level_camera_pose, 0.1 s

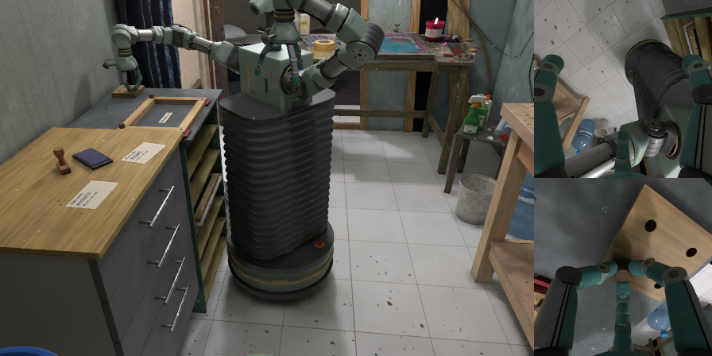R -643 638 1929, 0 100 0, 13 1 99, 16, tips 0 -16 145, 14 8 145, -14 8 145. L 44 388 1296, 0 100 0, -99 0 16, 142, tips 0 82 147, 71 -41 147, -71 -41 147. Base. Camera 1599, -1 51 86, 100 2 0
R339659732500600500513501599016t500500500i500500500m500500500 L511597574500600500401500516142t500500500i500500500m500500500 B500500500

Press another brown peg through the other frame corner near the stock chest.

R339660732500600500513500599000t500517490i477487484m523487484
